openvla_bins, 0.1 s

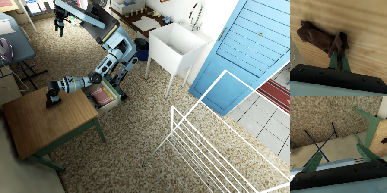R -841 -619 1389, -41 72 56, 63 67 -41, 110. L -764 40 1185, -47 52 71, 52 81 -25, 10. Base. Camera 1806, 10 -58 -81

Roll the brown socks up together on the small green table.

128 128 128 128 128 128 255 127 125 127 120 133 128 16 128 128 128
